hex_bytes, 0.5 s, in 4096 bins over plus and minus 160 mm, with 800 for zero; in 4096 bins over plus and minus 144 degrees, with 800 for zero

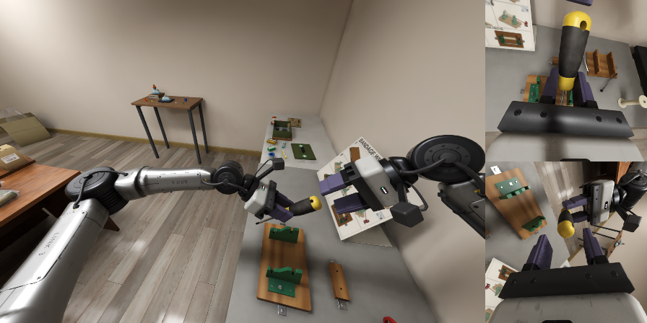R 203 280 241, -69 70 15, -67 -71 22, 54. L 113 359 263, 85 46 -26, -27 -5 -96, 27. Base. Head 29 37. Camera 651, 0 60 80, 100 0 0

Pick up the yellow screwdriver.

7FD7F09BA8017FC7F36D3800800800800800800FFC800800800800800
